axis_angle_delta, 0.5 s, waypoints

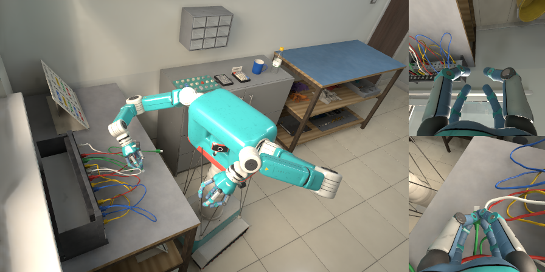R 447 -162 67, -11 71 -69, 77 -38 -51, 3, tips 0 -1 121, 6 0 124, 0 15 123, -15 0 123. L 474 293 324, 54 -21 -82, -31 85 -42, 36, tips 0 25 123, 25 0 123, 0 -25 123, -25 0 123. Base. Camera 992 663 1164, -58 -49 -66, -73 67 14

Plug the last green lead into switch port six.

right position: -3.4 -0.5 0.5; rotation: -0.17 -0.98 -0.11 0.3; gripper: 0.0; thumb: 0.0 1.6 -1.2; index: -3.1 0.0 -2.4; middle: 0.0 -2.7 -1.8; ring: 2.8 0.0 -1.8
left position: 0.0 0.0 0.0; gripper: 3.5; index: 0.0 0.0 0.0; middle: 0.0 0.0 0.0; ring: 0.0 0.0 0.0
base: 0.0 0.0 0.0
